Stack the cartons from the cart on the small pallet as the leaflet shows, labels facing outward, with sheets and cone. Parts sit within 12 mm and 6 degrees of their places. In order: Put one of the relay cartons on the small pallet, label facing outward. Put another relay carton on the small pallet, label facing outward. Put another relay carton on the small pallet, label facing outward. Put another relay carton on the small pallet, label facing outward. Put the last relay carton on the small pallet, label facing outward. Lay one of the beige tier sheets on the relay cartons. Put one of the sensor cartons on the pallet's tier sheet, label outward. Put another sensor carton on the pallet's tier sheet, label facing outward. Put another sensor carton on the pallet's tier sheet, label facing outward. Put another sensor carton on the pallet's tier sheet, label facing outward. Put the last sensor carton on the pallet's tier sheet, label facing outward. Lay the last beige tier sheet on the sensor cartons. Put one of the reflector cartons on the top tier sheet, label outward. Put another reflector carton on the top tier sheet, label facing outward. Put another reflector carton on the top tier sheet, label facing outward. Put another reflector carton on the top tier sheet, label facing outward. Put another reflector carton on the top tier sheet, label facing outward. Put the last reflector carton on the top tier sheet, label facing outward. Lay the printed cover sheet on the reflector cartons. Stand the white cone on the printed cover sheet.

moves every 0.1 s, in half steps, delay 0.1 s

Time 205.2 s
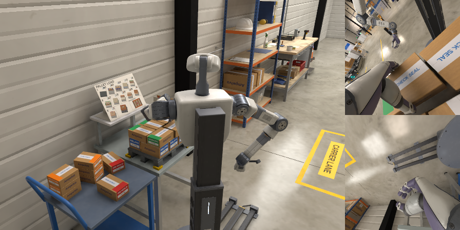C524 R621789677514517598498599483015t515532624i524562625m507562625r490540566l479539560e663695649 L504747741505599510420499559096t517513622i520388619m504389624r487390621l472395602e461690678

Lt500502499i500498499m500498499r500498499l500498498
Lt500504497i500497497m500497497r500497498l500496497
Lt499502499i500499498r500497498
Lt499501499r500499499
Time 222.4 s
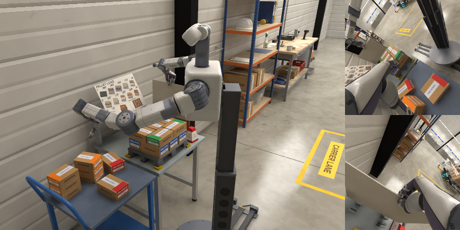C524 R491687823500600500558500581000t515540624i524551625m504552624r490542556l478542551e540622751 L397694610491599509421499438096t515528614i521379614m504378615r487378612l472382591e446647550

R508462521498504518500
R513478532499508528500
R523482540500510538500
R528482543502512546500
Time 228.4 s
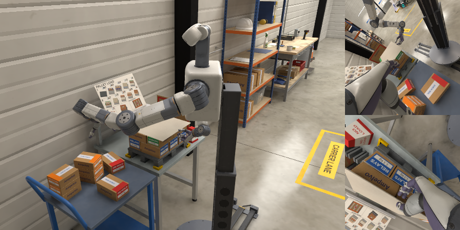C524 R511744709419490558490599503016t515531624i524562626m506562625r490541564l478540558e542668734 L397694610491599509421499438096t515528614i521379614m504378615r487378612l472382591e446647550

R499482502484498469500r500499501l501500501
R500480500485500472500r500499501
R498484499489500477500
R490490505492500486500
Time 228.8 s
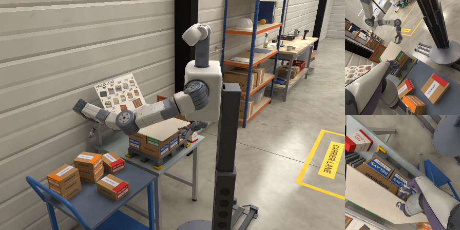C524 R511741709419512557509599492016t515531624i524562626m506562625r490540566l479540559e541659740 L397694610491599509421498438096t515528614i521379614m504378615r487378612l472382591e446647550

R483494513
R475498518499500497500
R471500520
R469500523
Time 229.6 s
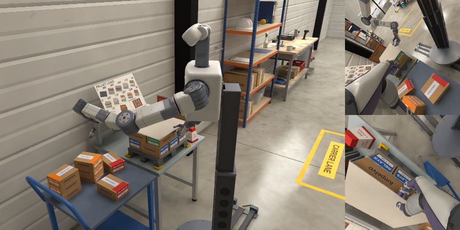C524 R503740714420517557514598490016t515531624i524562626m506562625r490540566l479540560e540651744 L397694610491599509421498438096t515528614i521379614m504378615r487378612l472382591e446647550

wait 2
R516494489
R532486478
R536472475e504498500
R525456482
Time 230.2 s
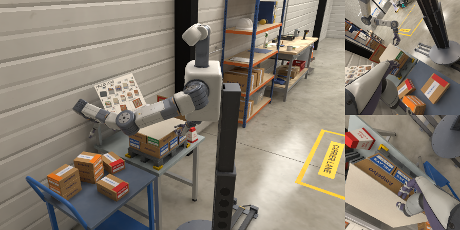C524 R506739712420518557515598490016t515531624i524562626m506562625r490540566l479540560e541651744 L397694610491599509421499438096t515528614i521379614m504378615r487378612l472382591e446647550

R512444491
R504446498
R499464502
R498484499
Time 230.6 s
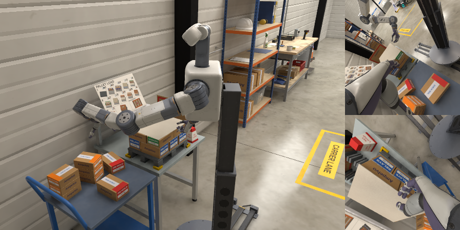C524 R509730710420518557515598490016t515531624i524562626m506562625r490540566l479540560e542647745 L397694610491599509421498438096t515528614i521379614m504378615r487378612l472382591e446647550

hold
hold
hold
B501503504
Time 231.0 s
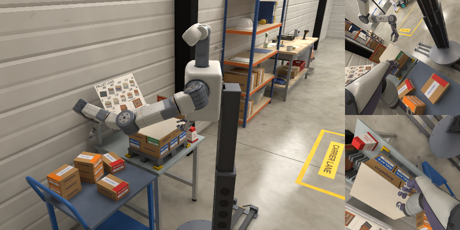C524 R509727710420517557514598490016t515531624i524562626m506562625r490540566l479540560e542645746 L397694610491599509421498438096t515528614i521379614m504378615r487378612l472382591e446647550

B506511515
B514524531
R496498495 B521536547
B527545560
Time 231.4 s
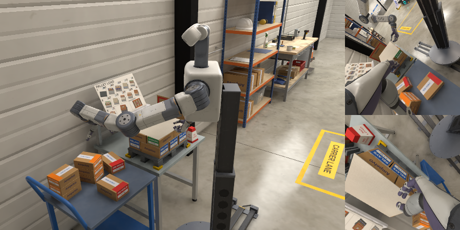C524 R500728703416517552514598490016t515531624i524562626m506562625r490540566l479540560e534645741 L394693597490599508425497434096t515528614i521379614m504378615r487378612l472382591e446647542

B533550569
B538551572
B541549571
B539543566
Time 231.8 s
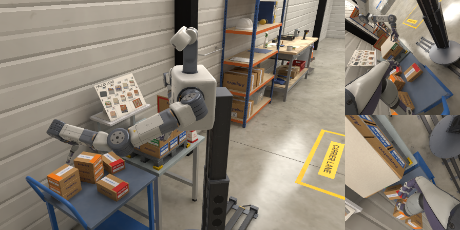C524 R466727670408517535516598494016t515531624i524562626m506562625r490540566l479540560e495645717 L382694545489599507439499420096t515528614i521379614m504378615r487378612l472382591e446647505

B534534556
B528525544
B518515528
hold
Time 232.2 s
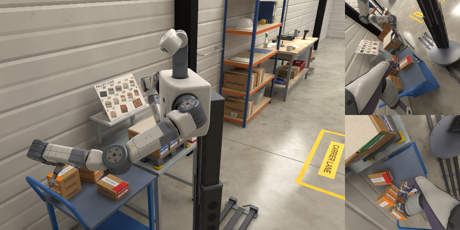C524 R442727643404517521517598497016t515531624i524562626m506562625r490540566l479540560e461645692 L378695507488599505452499412096t515528614i521379614m504378615r487378612l472382591e448647474

hold
hold
hold
hold
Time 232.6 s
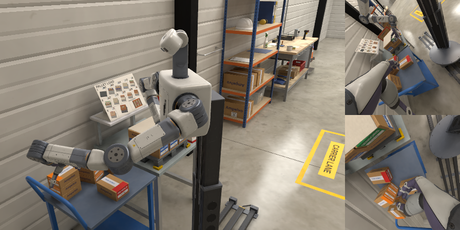C524 R442728644403517520517598497016t515531624i524562626m506562625r490540566l479540560e457645689 L379693507488599504453498412096t515528614i521379614m504378615r487378612l472382591e448647471

hold
hold
hold
hold
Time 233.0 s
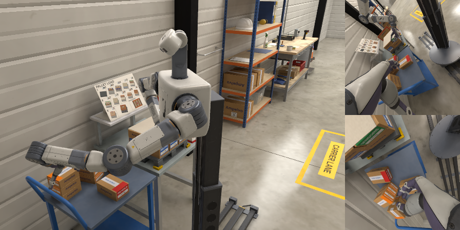C524 R441727642404517520517598497016t515531624i524562626m506562625r490540566l479540560e457645689 L379694505488599505453499412096t515528614i521379614m504378615r487378612l472382591e448647471

hold
hold
hold
R499510497e500510500 L499510497e500510500
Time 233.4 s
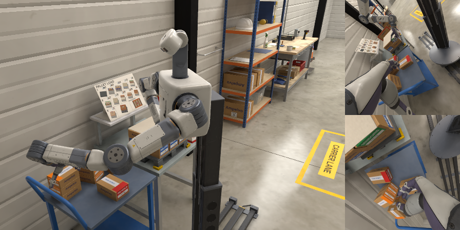C524 R441728643403517520517598497016t515531624i524562626m506562625r490540566l479540560e457645689 L379694506488599505453498412096t515528614i521379614m504378615r487378612l472382591e448647471

R500524500e500524500 L500524500e500524500
R501542503e500540500 L501542503e500540500
R499554502e501550498 L499554502e499548502
R500558500e499554497 L500558500e501550503
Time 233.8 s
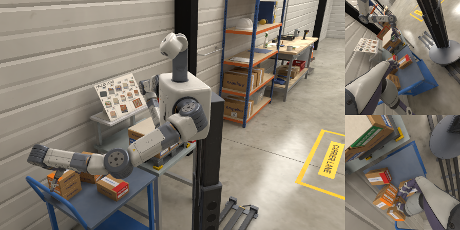C524 R441733643403517520517598497016t515531624i524562626m506562625r490540566l479540560e457650689 L379700506488599505453498412096t515528614i521379614m504378615r487378612l472382591e448651471

R501550498e499548497 L500552500e502546501
R500542500e500542500 L500544500e500544500
R500542500e500542500 L500540500e500544500
R500544500e500544500 L500542500e500544500
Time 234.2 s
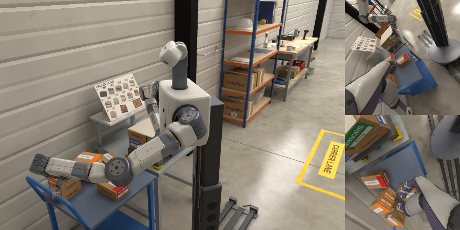C524 R441743643403517520517599497016t515531624i524562626m506562625r490540566l479540560e457659688 L379710506488599505453499412096t515528614i521379614m504378615r487378612l472382591e448661471

R500542500e500542500 L500542500e500542500
R500538500e500540500 L500540500e500540500
R500532500e501534503 L500532500e499538497
Re500522504 Le499526497
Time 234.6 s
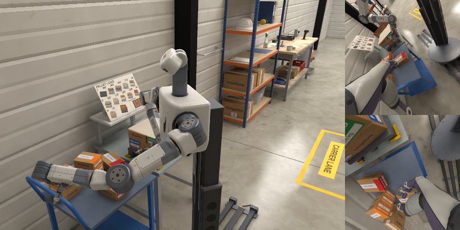C524 R441751643403517520517598497016t515531624i524562626m506562625r490540566l479540560e457668688 L379718506488599505453499412096t515528614i521379614m504378615r487378612l472382591e448669471

hold
L500498500
hold
R500502500
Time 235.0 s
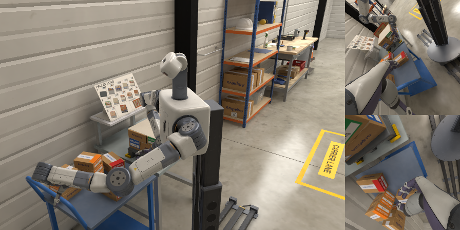C524 R441753643403517520517598497016t515531624i524562626m506562625r490540566l479540560e457670689 L379719506488599505453498412096t515528614i521379614m504378615r487378612l472382591e448672471

hold
R495494504500498500500
R487476510500492500500
R470454522500482500500
R457430532500474500500
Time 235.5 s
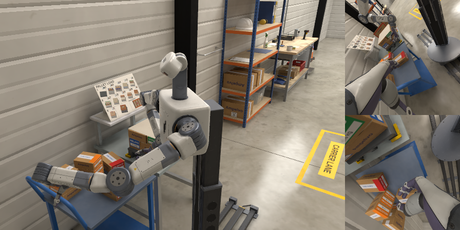C524 R440751643403517518517598497016t515531624i524562626m506562625r490540566l479540560e457668690 L379719506488599505453499412096t515528614i521379614m504378615r487378612l472382591e448672471

R446414542500468500500
R441404543500464500500
R437398546500462500500
R434396546499460502500
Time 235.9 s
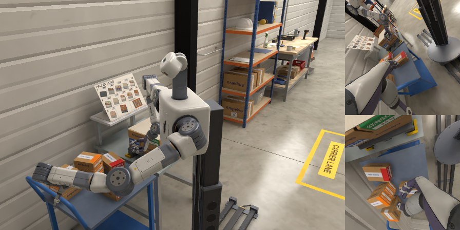C524 R430735650402518498518598501016t515531624i524562626m506562625r490540566l479540560e462639696 L379719506488599505453498412096t515528614i521379614m504378615r487378612l472382591e448672471

R434398546499460502500
R439404542500462500500
R445416539500468500500
R458434530500474500500e589458484
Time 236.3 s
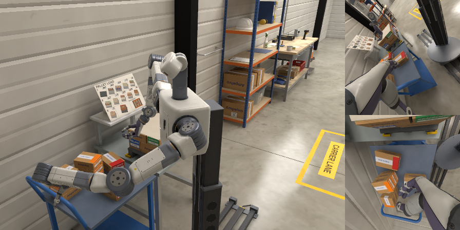C524 R417715657405517473516599504016t515531624i524562626m506562625r490540566l479540560e475606690 L379719506488599505453499412096t515528614i521379614m504378615r487378612l472382591e448672471

R474458524502484501500e575492497
R487480513503492499500e544502501
hold
hold
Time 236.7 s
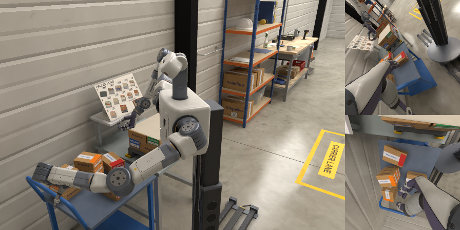C524 R412705662409517461516598507016t515531624i524562626m506562625r490540566l479540560e489601688 L379719506488599505453499412096t515528614i521379614m504378615r487378612l472382591e448672471

hold
hold
R501502498500498500500
R497504493502494501500
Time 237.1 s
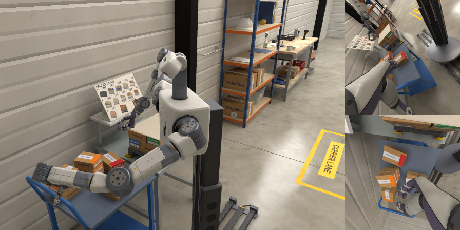C524 R411705662410518461516598508016t515531624i524562626m506562625r490540566l479540560e489601688 L379719506488599505453499412096t515528614i521379614m504378615r487378612l472382591e448672471

R488510485506486501500 L500500500
R478514475511476502500e485524512
R472518466515468502500e483532516
R465522457518460504500
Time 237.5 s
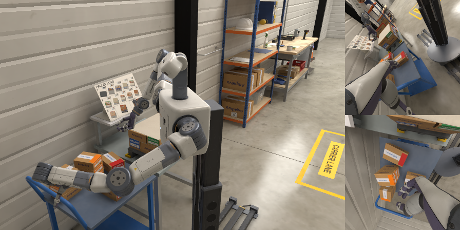C524 R410707659413519454514598513016t515531624i524562626m506562625r490540566l479540560e487604690 L379719506488599505453498412096t515528614i521379614m504378615r487378612l472382591e448672471

R458526451524454507500
R450528444527448510500
R442526438531444514500
R435524434536440518500
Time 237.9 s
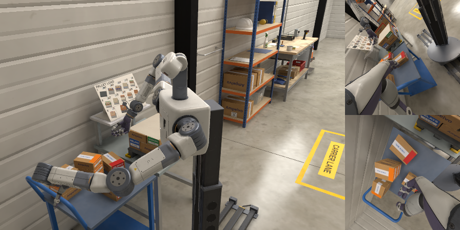C524 R402712648430524433503595530016t515531624i524562626m506562625r490540566l479540560e481613694 L379719506488599505453498412096t515528614i521379614m504378615r487378612l472382591e448672471

R425520431540436522500
R417516428543436526500
R408510427547438531500
R397502427551440536500
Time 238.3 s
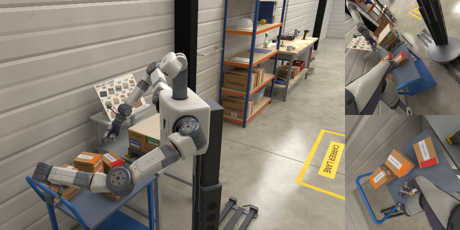C524 R389717634459536416473583549016t515531624i524562626m506562625r490540566l479540560e469627696 L379719506488599505453498412096t515528614i521379614m504378615r487378612l472382591e448672471

R386492437554446538500
R375484447557450542500
R368476454558458543500
R367466461561466542500e422590452
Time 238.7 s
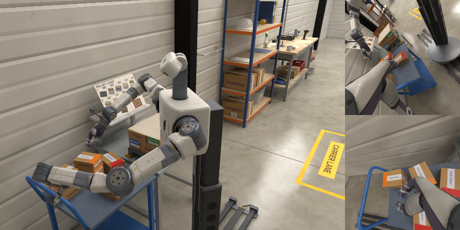C524 R368717622480559422434551555016t515531624i524562626m506562625r490540566l479540560e455646693 L379719506488599504453498412096t515528614i521379614m504378615r487378612l472382591e448672471

R369458464560476539500e422592440
R377454474557484533500e428584434
R388450480554490526500e428580423
R402450487552496518500e434572417
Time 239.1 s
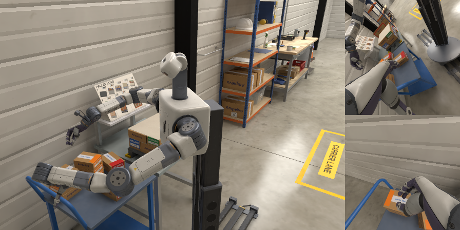C524 R342711616475580446415509552016t515531624i524562626m506562625r490540566l479540560e439663682 L379719506488599505453498412096t515528614i521379614m504378615r487378612l472382591e448672471

R421458491549502511500e438566413
R435464495546506502500e443558409
R453474497541508495500e449548408
R467484496535508489500e456542407
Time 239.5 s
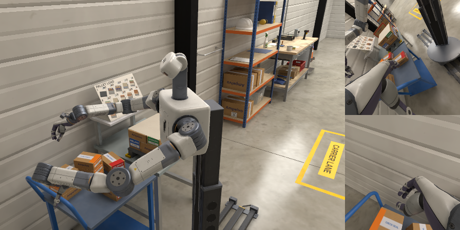C524 R325702615469592475415485550016t515531624i524562626m506562625r490540566l479540560e427676665 L379719506488599505453498412096t515528614i521379614m504378615r487378612l472382591e448673471

R482494496529508483500e464538410
R494502491525506478500e468532410
R505506489523506474500e474524416
R511512486518504474500e479518424
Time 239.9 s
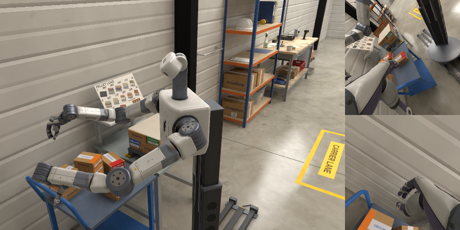C524 R321701615480598495415485551016t515531624i524562626m506562625r490540566l479540560e419683648 L379719506488599505453498412096t515528614i521379614m504378615r487378612l472382591e448673471

R515514483514502473500e484514431
R518514483512500477500e487510441
R518512483509500477500e491506450
R516510486507500481500e494504461
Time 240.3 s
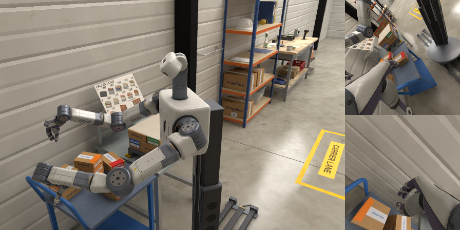C524 R325703612497600506414495551016t515531624i524562626m506562625r490540566l479540560e416687634 L379719506488599505453498412096t515528614i521379614m504378615r487378612l472382591e448672471

R512506488504500486500e494502471
R507504493502500492500e499502483
R504502498
hold
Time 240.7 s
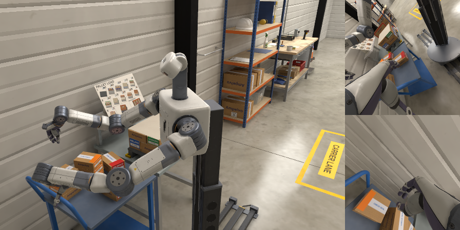C524 R328705610507599509414502551016t515531624i524562626m506562625r490540566l479540560e415687628 L379719506488599505453499412096t515528614i521379614m504378615r487378612l472382591e448672471

hold
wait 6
R503500499i500502500
Rt500487503i501517501m500508502r500500503l500499500
R500500500t498465501i501541496m500530501r498506523l501498510
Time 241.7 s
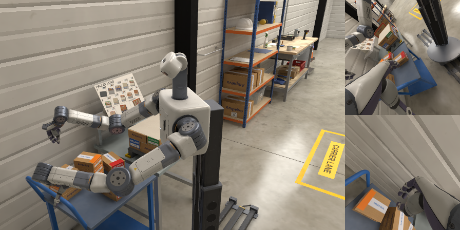C524 R328705610508599509414502551016t515531624i524562626m506562625r490540566l479540560e415687628 L379719506488599505453498412096t515528614i521379614m504378615r487378612l472382591e448672471

Rt498447491i500556487m499549494r496535546l498513536
Rt499448483i498548483m498557483r497577540l493553543
Rt499464482i496527486r499585514l487583516
Rt501482487i497513491l490570493
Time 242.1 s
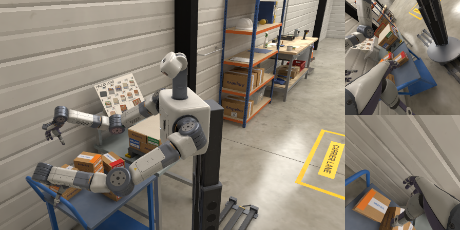C524 R328705610508599509414502551096t513482620i524617616m506609621r487571612l477551596e415687628 L379719506488599505453498412096t515528614i521379614m504378615r487378612l472382591e448672471

Rt502493493m499507494l497535482
Rr500506496l502510491
R500508500t501504504i500495504m499495504r500497504l504499501
R500526500m500496504r500496504
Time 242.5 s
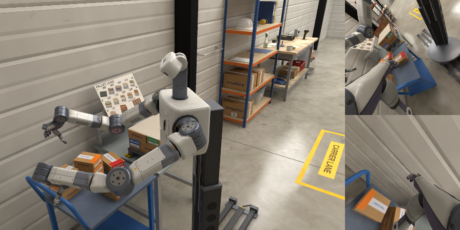C524 R328705610508599509414502551096t515464606i521629608m504629608r488630605l469621588e415687628 L379719506488599505453498412096t515528614i521379614m504378615r487378612l472382591e448672471

R502554501i500495504m500496504r500496504
R503580499t500504503i500496503m500496503r500495504
R501602498t500504503
R500616500500498500500i500498502m500497502
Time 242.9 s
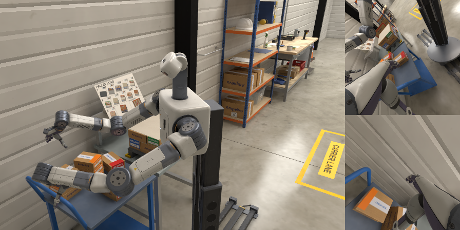C524 R328714610508599509414502551096t515468611i521623612m504625613r488625609l471618591e417691628 L379719506488599505453498412096t515528614i521379614m504378615r487378612l472382591e448672471

R502622501t500503501i500498501m500499500
R502616501t500498499i500500501m500500501
R501604498t500501501i500498501
R501580498t500508504i500495502m500497501
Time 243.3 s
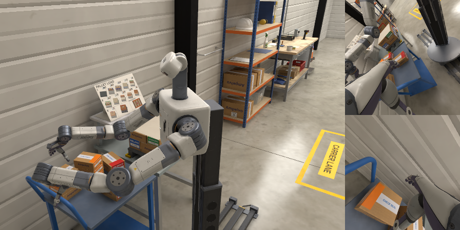C524 R328737610508599510414502550096t515472613i521621614m504622615r488622612l471618591e422698626 L379719506488599505453498412096t515528614i521379614m504378615r487378612l472382591e448672471

R501556498t500500499i500500499m500499500
R500526500t500499499i500502499
Rm500502500
hold
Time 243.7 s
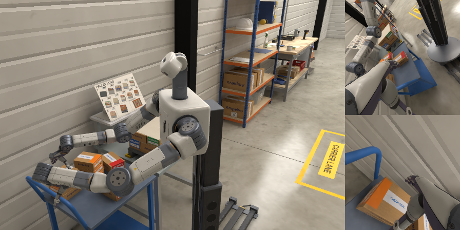C524 R328749610508599510414502550096t515473614i521620614m504621616r488622612l471618591e424700624 L379719506488599505453498412096t515528614i521379614m504378615r487378612l472382591e448672471

hold
R500522500
R499544502
R500556500
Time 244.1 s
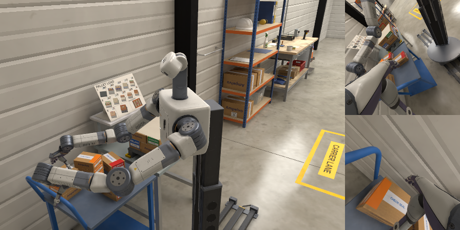C524 R328750610507599509414502550096t515473614i521621614m504622616r488622612l471618591e424700624 L379719506488599505453498412096t515528614i521379614m504378615r487378612l472382591e448672471

R498550499
R499546497502500501500
R500540500
R502526501
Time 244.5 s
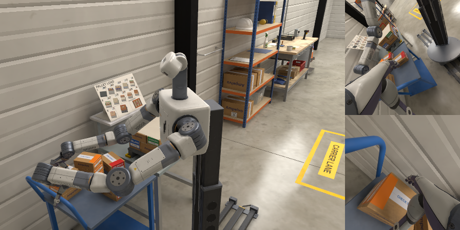C524 R328761610508599510414502550096t515473614i521621614m504622616r488622612l471618591e424700621 L379719506488599505453498412096t515528614i521379614m504378615r487378612l472382591e448672471

hold
R500502500
Rt500503502i500496503m500494504r500495504l500495504
Rt500505504
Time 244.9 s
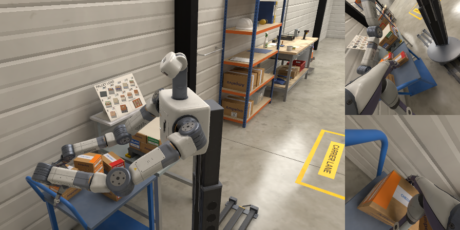C524 R328764610507599510414501550096t515473614i521621614m504622616r488622612l471618591e424701620 L379719506488599505453498412096t515528614i521379614m504378615r487378612l472382591e448672471

Rt500505503i500495503r500494504l500495504
Ri500495503m500495503r500494504l500496504
Rt500502501i500496503m500495503r500494503l500496504
Ri500501499m500495503r500494503l500494504
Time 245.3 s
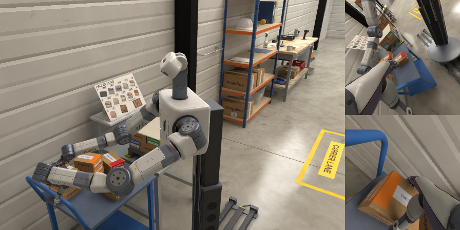C524 R328764610507599510414501550096t515477617i521616617m504616620r488616616l471612596e424700620 L379719506488599505453498412096t515528614i521379614m504378615r487378612l472382591e448672471

Rt500503502m500495503r500494503
Rt500503502m500495503l501493504
Rt500504502m500500499r500501500l500496503
Rt500503501i500499501m500498500r500499500l500501500
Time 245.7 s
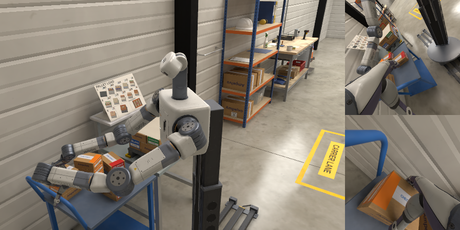C524 R328764610507599510414501550096t515479619i521617617m504611623r488611620l472606601e424700620 L379719506488599505453498412096t515528614i521379614m504378615r487378612l472382591e448672471

Rt500512503i500494502m500496500r500497501
Rt501521505i500490504m500491502r500495502
Rt500521505i500490504m500490502
Rt500520504i500491504m500488503r500493502l500499500
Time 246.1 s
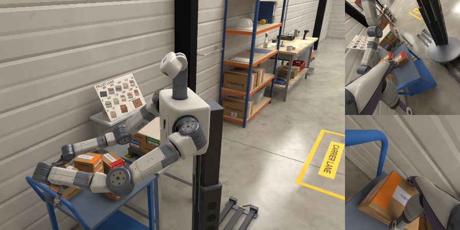C524 R328764610507599510413501550096t515485620i521613618m504611623r488611619l472606601e424700620 L379719506488599505453498412096t515528614i521379614m504378615r487378612l472382591e448672471

Rr500493502
hold
Rt499519503
hold
R500492500
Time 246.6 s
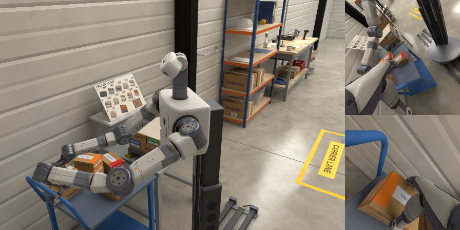C524 R328764610507599510413501550096t516486621i521613619m504611624r487610620l472605601e424701620 L379719506488599505453498412096t515528614i521379614m504378615r487378612l472382591e448672471

R500472500
R505446503500504500500t497517503i500491503m501487502r501493502e501498524
R516420508500506500500e506502536
R534404521500510500500e516508550
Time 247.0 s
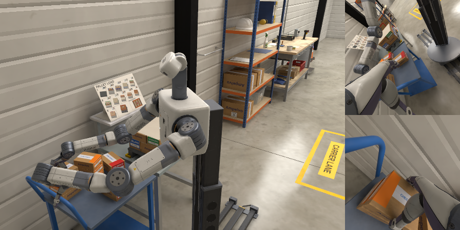C524 R329757610507599510414501551096t517487621i521613619m504611624r487610620l472605601e424701622 L379719506488599505453499412096t515528614i521379614m504378615r487378612l472382591e448672471

R552394537498514499500t495517503
R566398557498518499500
R576412575501520498500
R581430590501522498500
